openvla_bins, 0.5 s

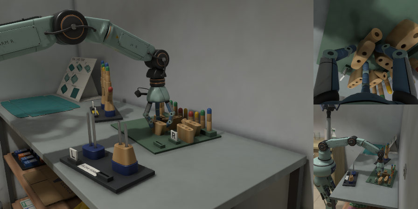R 9 73 1123, 4 97 23, 82 -16 55, 53, tips 0 -34 146, 30 17 146, -30 17 147. Base. Camera 372, -3 -97 -22

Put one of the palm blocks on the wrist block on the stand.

128 128 128 128 128 128 76 128 132 128 125 127 128 132 125 128 128 128 128
